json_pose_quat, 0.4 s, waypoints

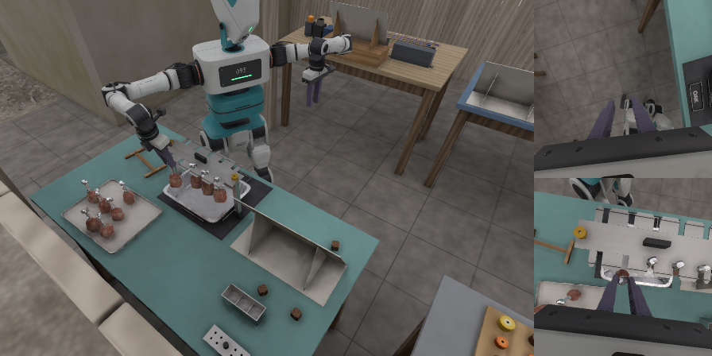R 413 -425 261, -11 21 -97, 89 46 0, 24. L 340 269 300, 0 0 -100, 33 -94 0, 38. Base. Camera 1418 -487 1091, -64 31 -70, 44 90 -1
{"right": {"position": [0.413, -0.425, 0.261], "rotation": [0.105, -0.517, -0.847, -0.061], "gripper": 0.024}, "left": {"position": [0.340, 0.269, 0.300], "rotation": [0.000, -0.986, -0.168, 0.001], "gripper": 0.038}, "base": [0.000, 0.000, 0.000]}

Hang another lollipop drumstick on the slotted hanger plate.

{"right": {"position": [0.399, -0.400, 0.262], "rotation": [0.106, -0.516, -0.848, -0.064], "gripper": 0.020}, "left": {"position": [0.340, 0.270, 0.300], "rotation": [0.000, -0.986, -0.169, 0.001]}}
